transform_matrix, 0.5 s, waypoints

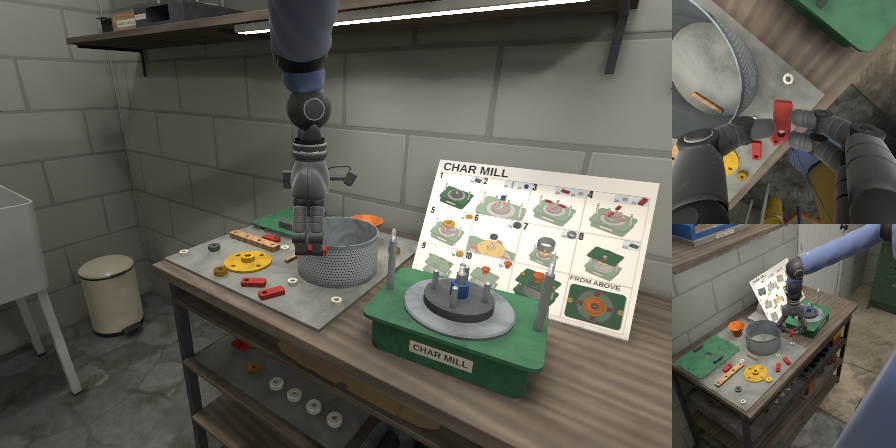R 753 -219 133, 1 1 -100, -67 -74 -1, 15, tips 0 -22 160, 15 16 161, -15 16 161. Base. Camera 351 -758 433, 61 71 -35, 76 -65 1
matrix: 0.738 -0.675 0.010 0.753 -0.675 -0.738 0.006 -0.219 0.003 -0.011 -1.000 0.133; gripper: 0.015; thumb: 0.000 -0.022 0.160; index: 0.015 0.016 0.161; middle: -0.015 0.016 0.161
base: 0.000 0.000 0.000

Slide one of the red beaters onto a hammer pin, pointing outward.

matrix: 0.626 -0.780 0.006 0.798 -0.780 -0.626 0.002 -0.315 0.003 -0.006 -1.000 0.207; gripper: 0.001; thumb: 0.000 -0.015 0.156; index: 0.015 0.010 0.158; middle: -0.015 0.010 0.158
